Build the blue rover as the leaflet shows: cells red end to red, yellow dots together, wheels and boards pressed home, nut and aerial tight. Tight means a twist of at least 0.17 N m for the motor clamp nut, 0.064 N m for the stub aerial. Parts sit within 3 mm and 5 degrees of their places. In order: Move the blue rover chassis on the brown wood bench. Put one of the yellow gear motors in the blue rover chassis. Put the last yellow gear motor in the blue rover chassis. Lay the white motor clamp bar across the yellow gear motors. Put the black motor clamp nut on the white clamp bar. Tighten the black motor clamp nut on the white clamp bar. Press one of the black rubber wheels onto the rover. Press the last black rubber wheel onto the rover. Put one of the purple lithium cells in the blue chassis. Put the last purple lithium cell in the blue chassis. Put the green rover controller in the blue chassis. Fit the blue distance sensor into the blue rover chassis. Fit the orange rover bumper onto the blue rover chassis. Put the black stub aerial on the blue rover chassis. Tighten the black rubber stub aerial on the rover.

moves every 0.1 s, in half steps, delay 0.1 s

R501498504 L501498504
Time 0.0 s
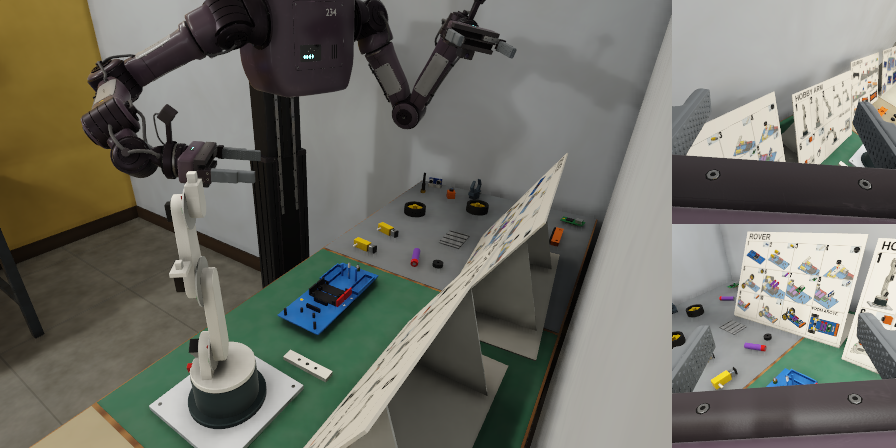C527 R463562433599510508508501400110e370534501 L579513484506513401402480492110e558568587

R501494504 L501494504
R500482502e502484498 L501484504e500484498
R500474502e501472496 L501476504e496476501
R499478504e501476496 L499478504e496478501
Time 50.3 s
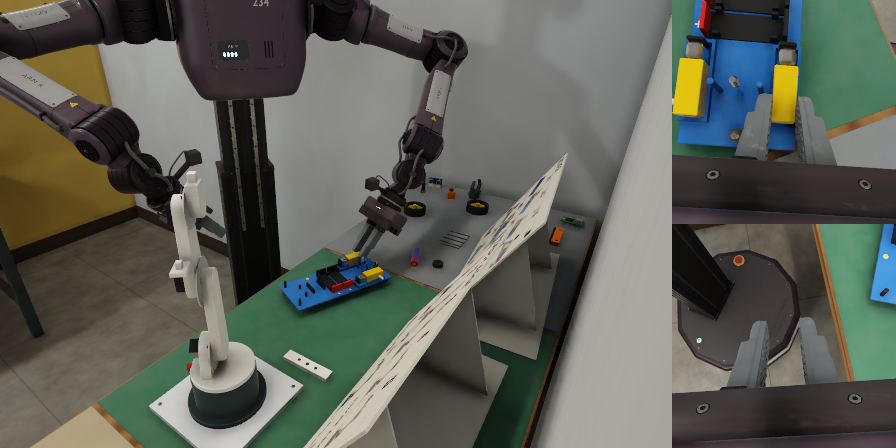C527 R437601441542576549575501434023e347511431 L513624457448580470449500586018e569521533

L498506502
L498506502
hold
L500500500500500500500
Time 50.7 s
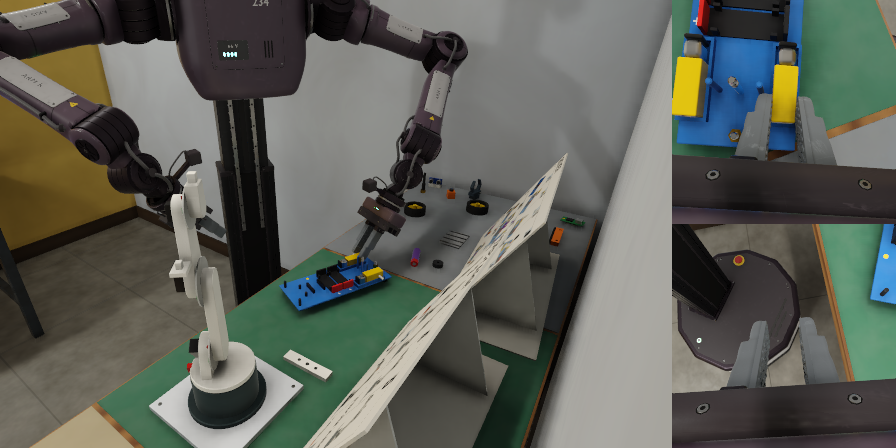C527 R437601441542576549575501434023e347511431 L513625457450582471449500586018e568521532

hold
hold
L498500502
hold
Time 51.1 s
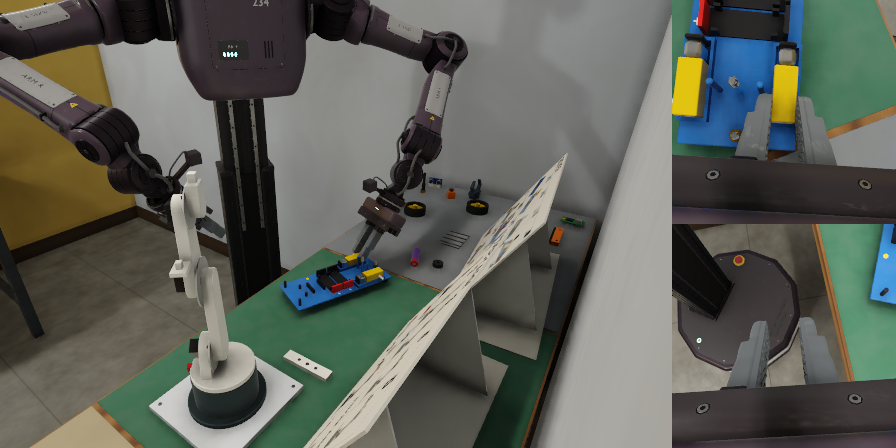C527 R437601441542576549575501434023e347511431 L513625457450582471449500586018e568521532

hold
L498500502500500500510
L498500502500500500505
hold
hold
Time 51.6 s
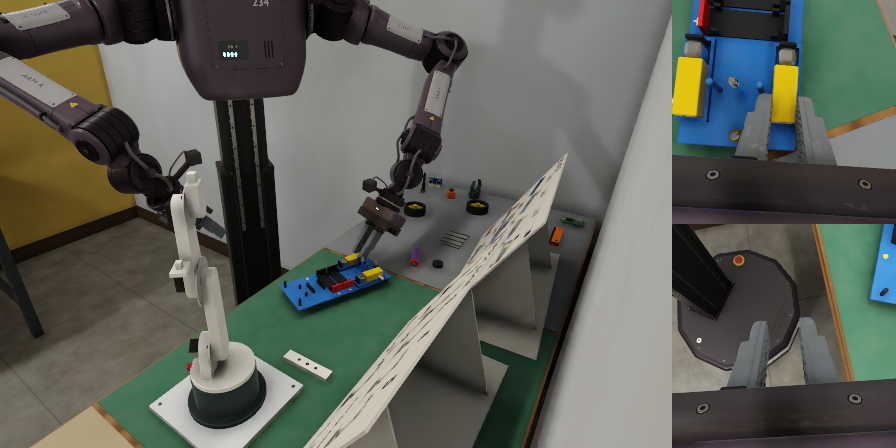C527 R437601441542576549575501434023e347511431 L513625457450582471449500586023e568521533

hold
hold
L498476500
L497456496500498500500
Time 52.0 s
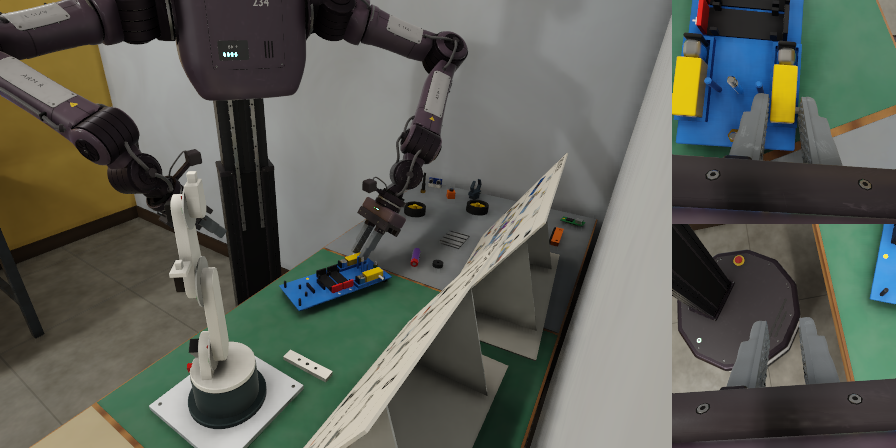C527 R437601441542576549575501434023e347511431 L512625457450582471449500586023e568521533

L493448473500492500500
L483450444500484500540
L474470415498480500540
L468490398498480500540
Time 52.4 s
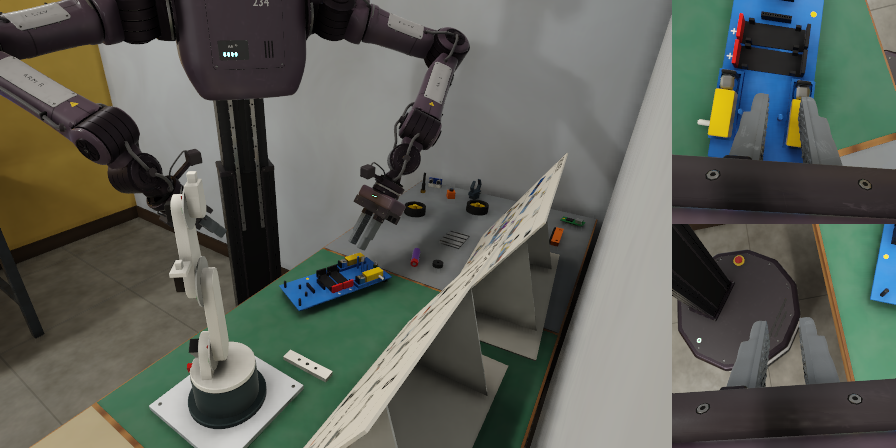C527 R437601441542576549575501434023e347511431 L510614448453582466442500581023e569519532

L467502392498482500540
L469504392498482502540
L467508394496482503540
L468510396496482501540
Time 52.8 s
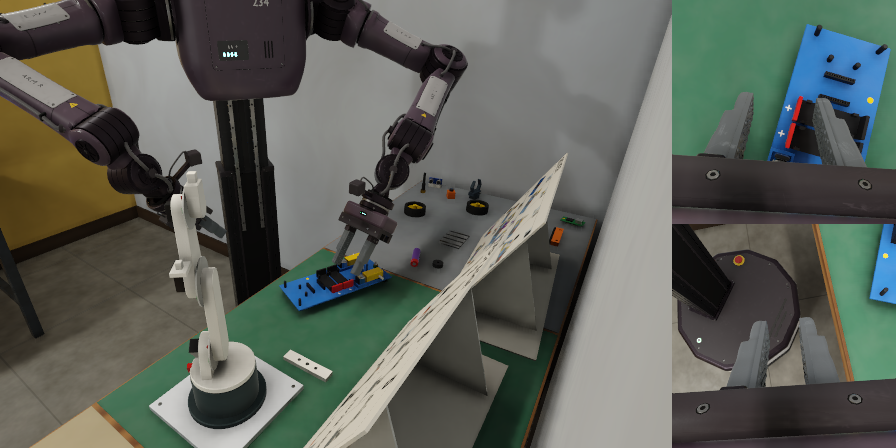C527 R437601441542576549575501434023e347511431 L503615423457580459431500572053e565527516

L467512394496482501540
L467514394496484503540
L469518400496484503540
L470520410496482503535
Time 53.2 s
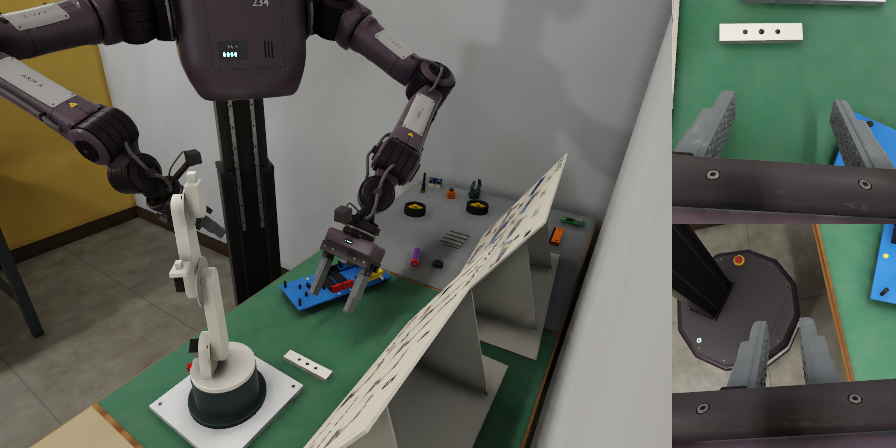C527 R437601441542576549575501434023e347511431 L496618399461579452422500563080e554535499

L477520433496484503500
L486516458496488503500
L495510483
hold
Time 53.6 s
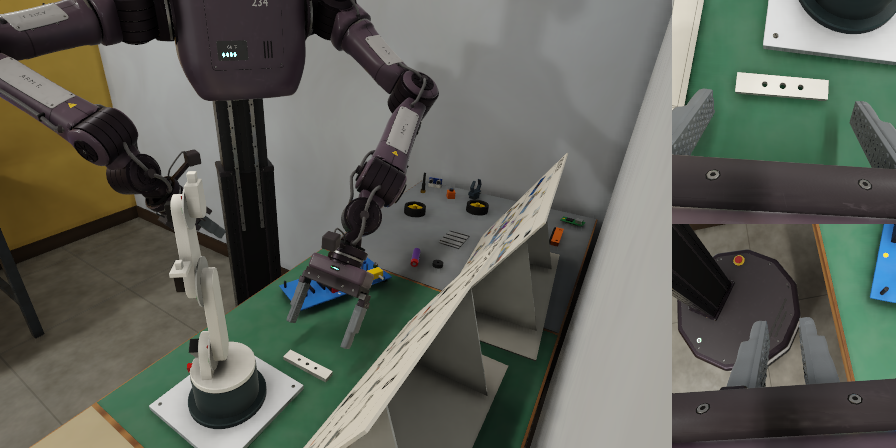C527 R437601441542576549575501434023e346511431 L491623386464577447416499555108e543539488

hold
hold
L500498502
hold
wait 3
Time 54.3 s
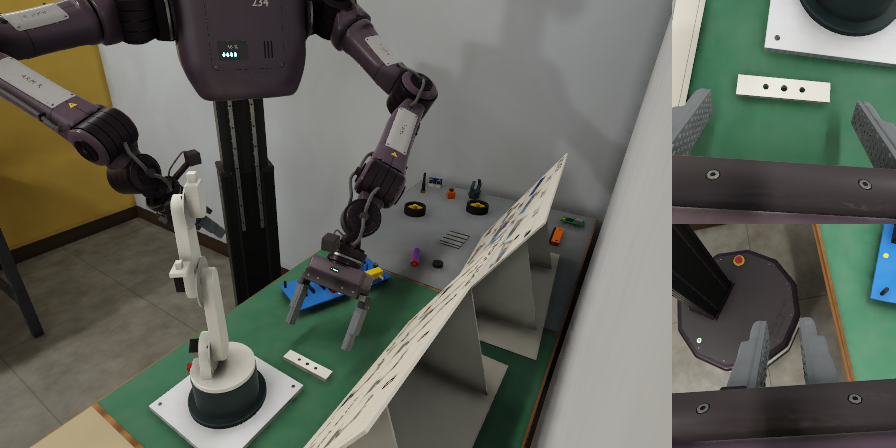C527 R437601441542576549575501434023e347511431 L491623385465577447416499555108e542540488

hold
L503498504
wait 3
L495512493498500500500
L487526484
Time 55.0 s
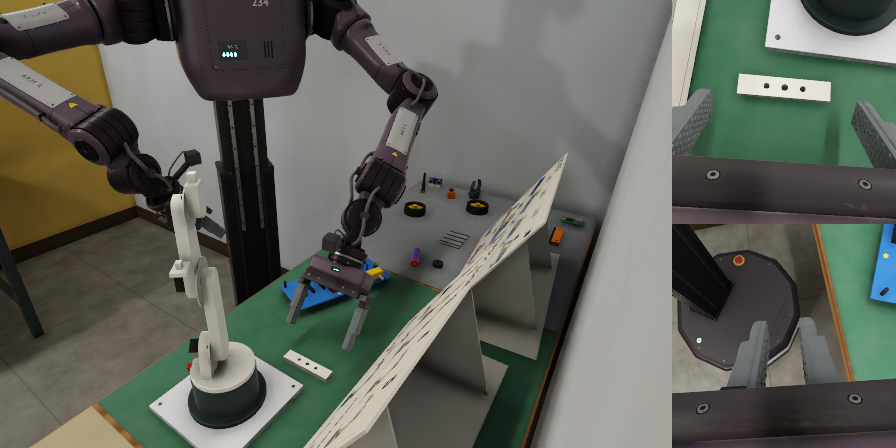C527 R437601441542576549575501434023e347511431 L491623385465577447416499555108e542540488

L482534481
L482534479498502498500
L484530481
L489522484
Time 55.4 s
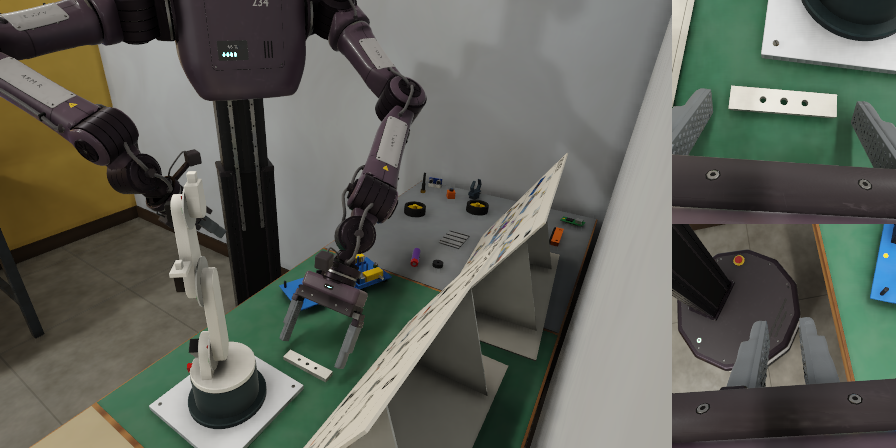C527 R437601441542576549575501434023e347511431 L488630381464576446417500555108e534542483

L495510493
L500502502
hold
L503498504500500500474
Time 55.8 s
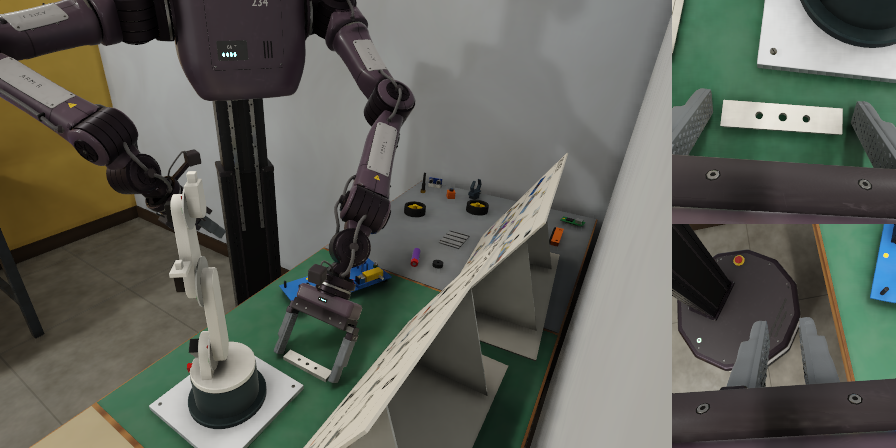C527 R437601441542576549575501434023e347511431 L486633378464576446417501556108e529543480

hold
hold
hold
hold
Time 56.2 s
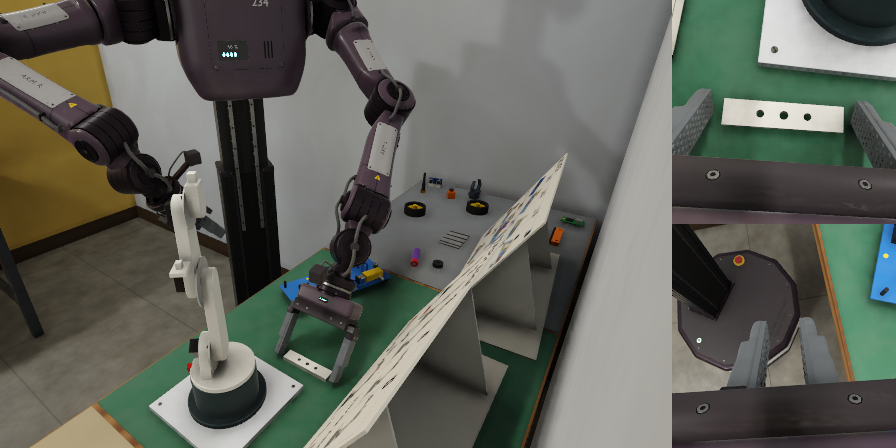C527 R437601441542576549575501434023e347511431 L486633378464576446417501556101e529543480

hold
hold
hold
L501476504
L502456508
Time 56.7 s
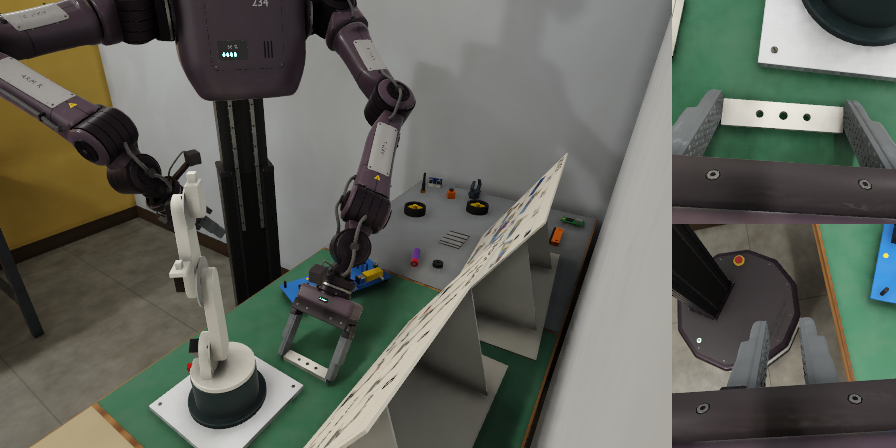C527 R437601441542576549575501434023e347511431 L486633378464577446417500556091e529543480

L512446532502508500500
L524446563502516500500
L535454585502518500500
L539466598502518500500
